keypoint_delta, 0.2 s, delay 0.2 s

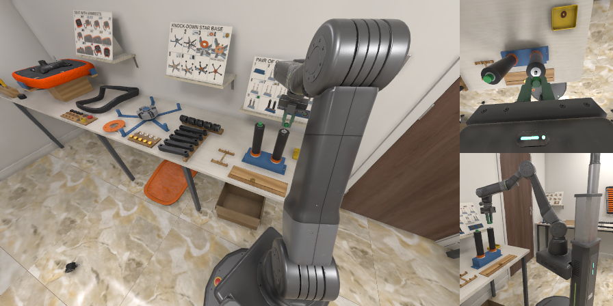R 259 432 608, 0 100 0, 91 0 -42, 19. Base. Camera 744, 0 72 70, 100 0 0

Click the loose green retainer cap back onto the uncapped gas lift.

R501500505510501496491501505
